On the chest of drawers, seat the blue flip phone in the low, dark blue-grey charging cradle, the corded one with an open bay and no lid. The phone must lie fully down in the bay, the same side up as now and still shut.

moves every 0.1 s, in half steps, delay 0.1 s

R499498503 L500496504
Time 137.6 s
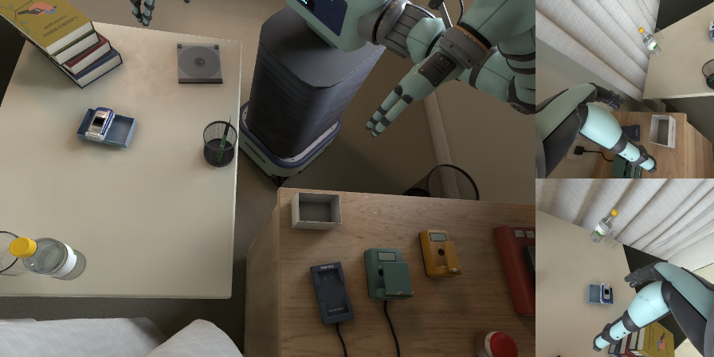C566 R468619386500600500430500429081t513490603i518589604m503590605e457581472 L566603330500600500570500571081t513510603i518411604m503410605e644601352

Lm500501500
Li498500500m500516499
R502496504 Li497500500m500537488
Li496500500m501547468
Li497500500m502535463
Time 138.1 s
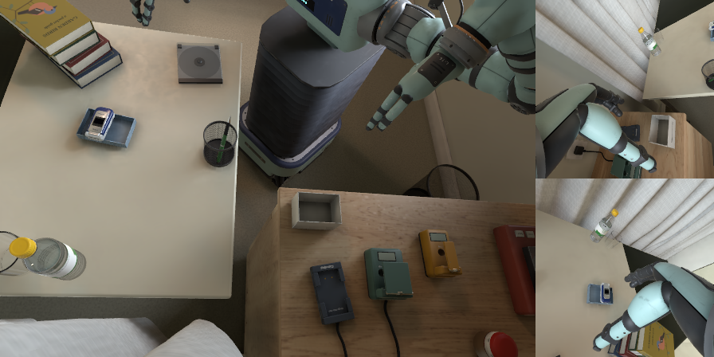C566 R468619386500600500430500429081t513490603i518589604m503590605e457581472 L566603330500600500570500571073t513510603i515411604m503439599e644601352

Lm501515474
hold
Lm500501495
Lm500500496
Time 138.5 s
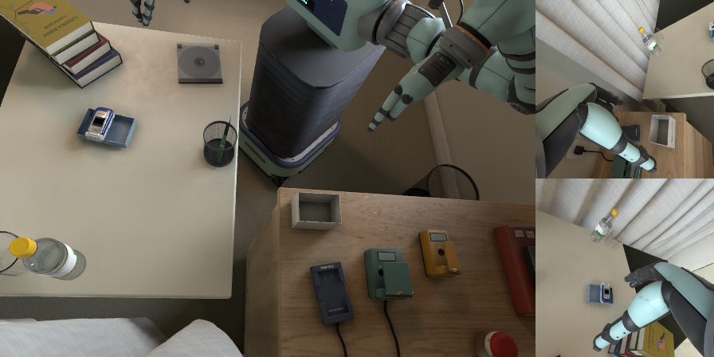C566 R468619386500600500430500429081t513490603i518589604m503590605e457581472 L566603330500600500570500571061t513511603i513411604m505464566e644601352

L501496502
L503496501
L505498498501498502500
L508500494
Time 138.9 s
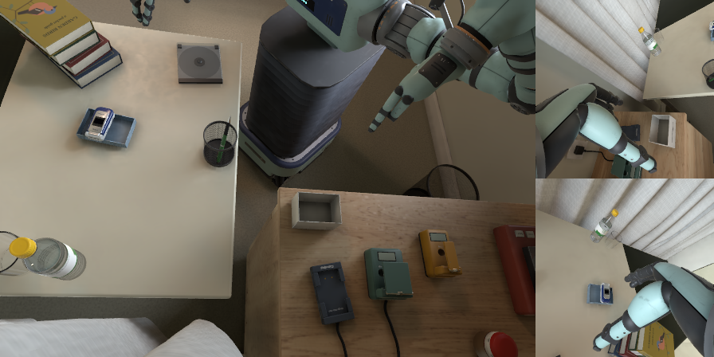C566 R468619386500600500430500429081t513490603i518589604m503590605e457581472 L567603330500600500570500571061t513511603i513411604m505463563e644601352

L510500489500498504500
L513500485501498506500
L514504483502498505500
L515506480503498507500e512520497
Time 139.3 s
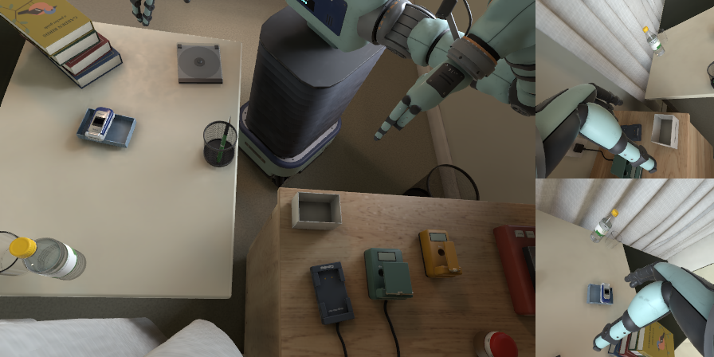C566 R468619386500600500430500429081t513490603i518589604m503590605e457581472 L569604326496600502569502573061t513511603i513411604m505463563e647604353

L515510476504498509500e511528495
L510514474505498511500e508530492
L507520473506500513500e507534490
L501524473507504515500e503538488
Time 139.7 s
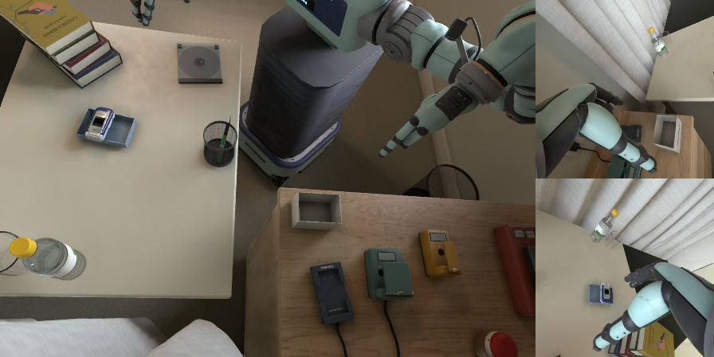C566 R468619386500600500430500429081t513490603i518589604m503590605e457581472 L571608320489599505568504574061t513511603i513411604m505463563e648609352

L492528473508506514500e494540483
L480532474508508514500e486542478
L464536479508512514500e477542473
L449536483508516514500e472542471
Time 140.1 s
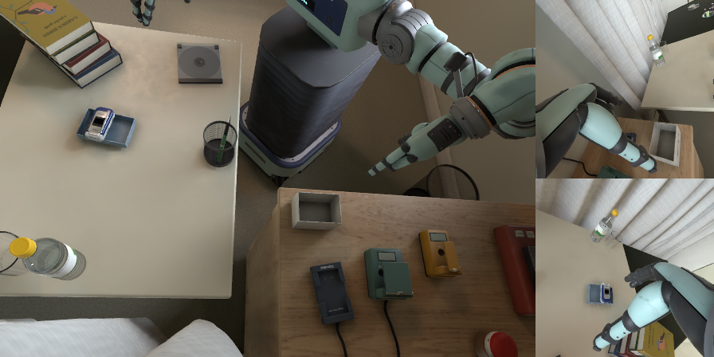C566 R468619386500600500430500429081t513490603i518589604m503590605e457581472 L566616313478596514572506569061t513511603i513411604m505463563e646621347

L435534492506520513500e458538464
Re497506497 L420532503505524511500e446534463
L405526512502526510500e434530459
L393518526499528507500e426518461
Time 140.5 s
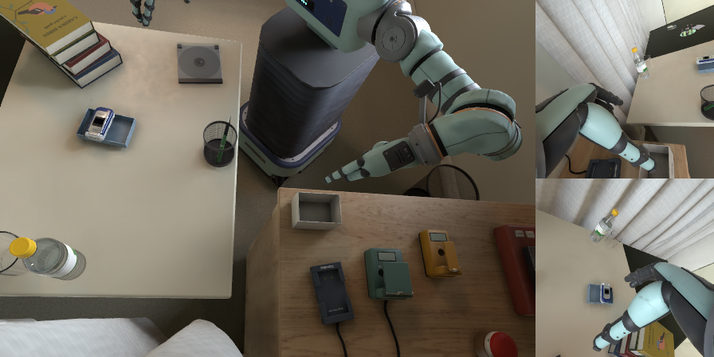C566 R468618386500600500430500429081t513490603i518589604m503590605e457582472 L552623312474594522581509558061t513511603i513411604m505463563e639626341

L387514537496532506500e418506464
L385506547491532504500e416492469
L387500557487532501500e414482475
L391496564484532498500e410470481
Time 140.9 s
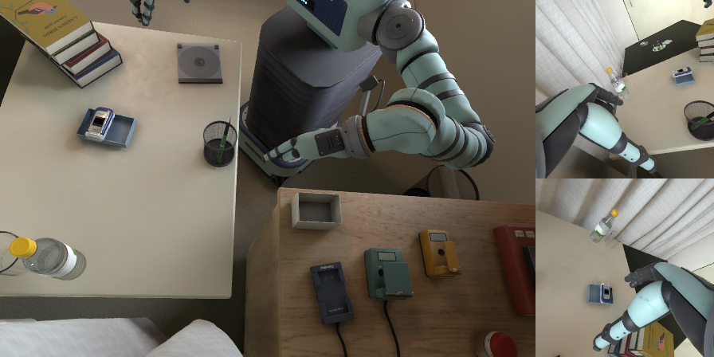C566 R468619386500600500430500429081t513490603i518589604m503590605e457581472 L527626321478595524592512536061t513511603i513411604m505463563e622626334

L399492567479530498500e416460489
L410490569477530497500e422448497
L423488567473526494500e430442505
L433486561472522495500e435438511
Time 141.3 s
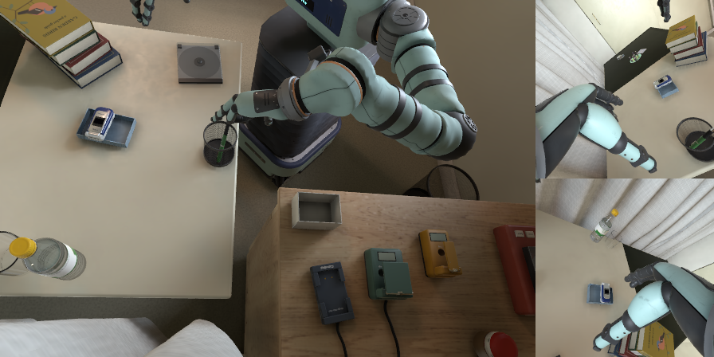C566 R468619386500600500430500429081t513490603i518589604m503590605e457582472 L505625334486598513599512511061t513511603i513411604m505463563e604616331

L443486554469520494500e444438516
Re498504496 L454486545469518494500e451440522
L465484535472514495500e459440525
L473484527473510494500e470444526
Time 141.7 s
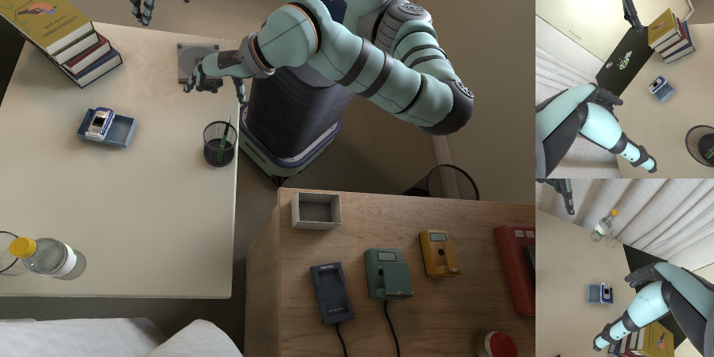C566 R468619386500600500430500429081t513490603i518589604m503590605e457582472 L494623344492599491600507495061t513511603i513411604m505463563e591602335

L480484520474508496500e472452526
L484482514477508497500e480458524
L491484509480506496500e481466522
L494486507483502497500e486474517
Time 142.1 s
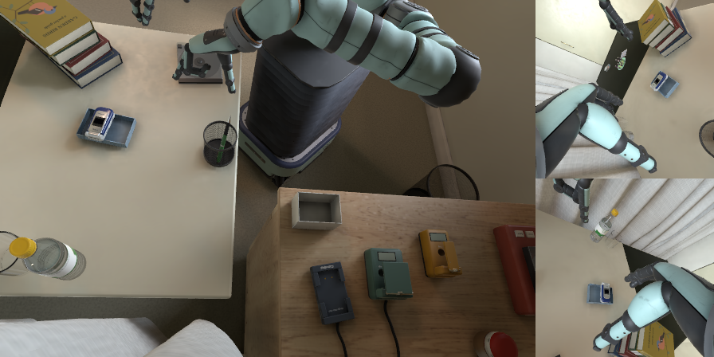C566 R468619386500600500430500429081t513490603i518589604m503590605e457582472 L489620347494596473599502487061t513511603i513411604m505463563e586590341

L497488503488502499500e490482513
L499492503494502501500e492490508
L501496502
L501496502
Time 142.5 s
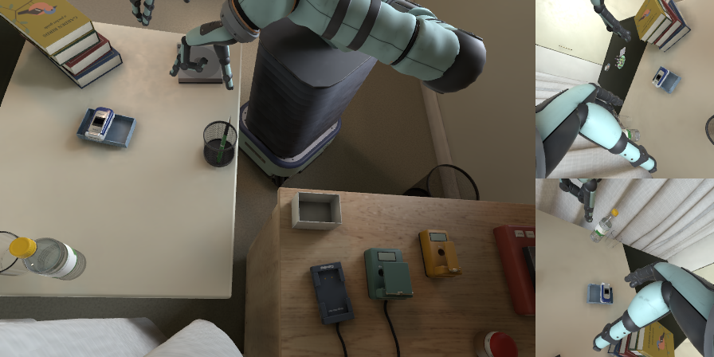C566 R468619386500600500430500429081t513490603i518589604m503590605e457581472 L488618347495594467599500486061t513511603i513411604m505463563e585585344

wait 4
L503494503
hold
hold
hold
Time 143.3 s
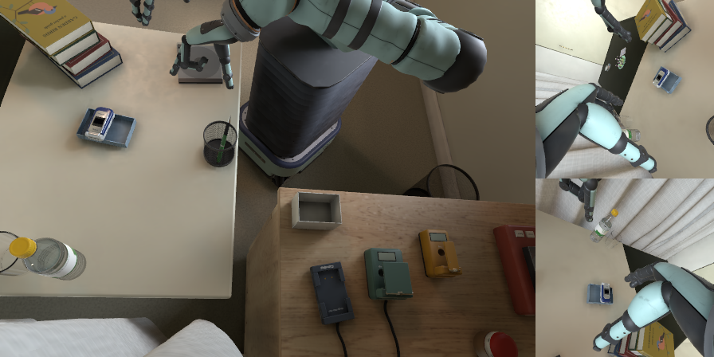C566 R468619386500600500430500429081t513490603i518589604m503590605e457581472 L488618348495594467599500486061t513511603i513411604m505463563e585585344

R500506500 L500506500499500498500e490520491
R497524499e491528491 L497524499e482552480
R497542497502500499500e485548487 L497544497502500499500e478578470
R497552497e480560485 L497554497e478590466
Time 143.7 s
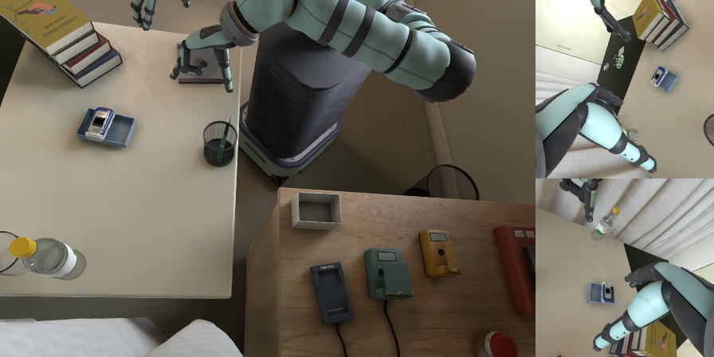C566 R468625385500600501430501429081t513490603i518589604m503590605e455587471 L488624347496594467599499486061t513511603i513411604m505463563e583595340

R499552498e481558487 L499552498e480584470
R503544501500500500500e484554488 L503544501e481576473
R504536505e484554488 L504534505e481568478
R504530505e484552489 L505530506e480564480
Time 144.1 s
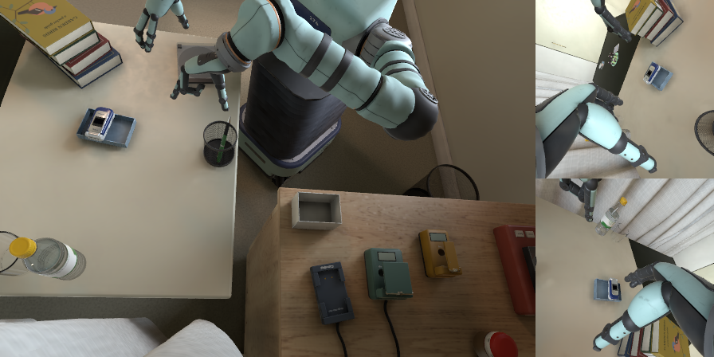C566 R467635385501600501430501429081t513490603i518589604m503590605e452596469 L487635346496594467599500486061t513511603i513411604m505463563e580608335

R504528505e486552489 L504528505e480564480
R504520505498500501500e489550490 L504518505e478560481
R505502506e493530494 L505500506498500501500e483538490
R505490506 L505490506e488514497
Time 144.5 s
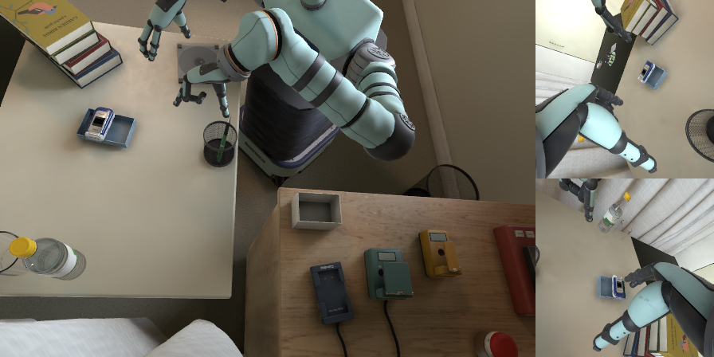C566 R467642385501600500430501429081t513490603i518589604m503590605e449607468 L488641347496594467599500486061t513511603i513411604m505463563e577622331

L506488508
R504498505
hold
L497504497t500499500i500501500
